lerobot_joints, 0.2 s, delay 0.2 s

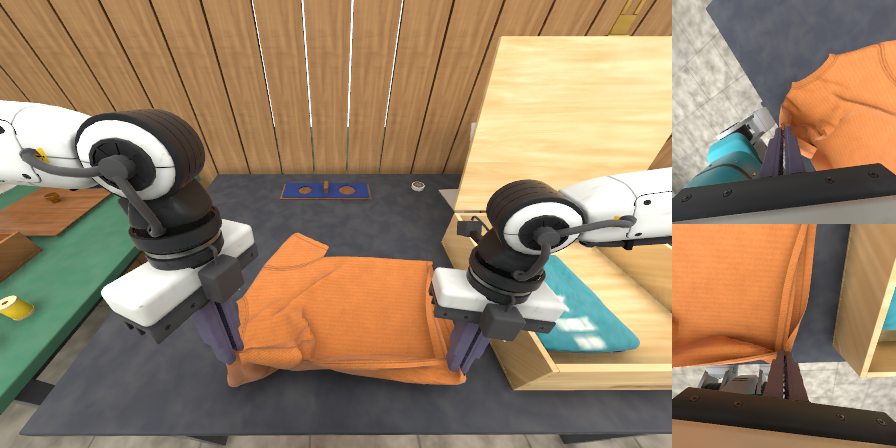R joints 124 48 -126 133 -67 72 -98, 271 -192 889, -21 0 -98, -17 -98 3, 3. L joints 119 43 -104 129 -58 83 -31, 266 145 957, -21 0 -98, 91 -37 -19, 4. Torso joints 310. Base. Head 0 42. Camera 154 0 1286, 74 0 -67, 0 -100 0
{"right_j1.pos": 123.8, "right_j2.pos": 48.1, "right_j3.pos": -125.7, "right_j4.pos": 133.2, "right_j5.pos": -67.3, "right_j6.pos": 71.9, "right_j7.pos": -97.8, "right_grip.pos": 2, "left_j1.pos": 119.1, "left_j2.pos": 42.7, "left_j3.pos": -104.5, "left_j4.pos": 129.5, "left_j5.pos": -57.9, "left_j6.pos": 83.2, "left_j7.pos": -30.7, "left_grip.pos": 3, "t1.pos": 310.5, "forward.pos": 0.0, "left.pos": 0.0, "turn_left.pos": 0.0, "pan.pos": 0.0, "tilt.pos": 42.1}

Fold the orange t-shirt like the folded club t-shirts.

{"right_j1.pos": 122.2, "right_j2.pos": 53.7, "right_j3.pos": -125.4, "right_j4.pos": 134.5, "right_j5.pos": -69.0, "right_j6.pos": 75.6, "right_j7.pos": -97.3, "right_grip.pos": 0, "left_j1.pos": 118.4, "left_j2.pos": 38.5, "left_j3.pos": -103.3, "left_j4.pos": 128.6, "left_j5.pos": -57.4, "left_j6.pos": 81.5, "left_j7.pos": -29.2, "left_grip.pos": 5, "t1.pos": 309.9, "forward.pos": 0.0, "left.pos": 0.0, "turn_left.pos": 0.0, "pan.pos": 0.1, "tilt.pos": 42.1}
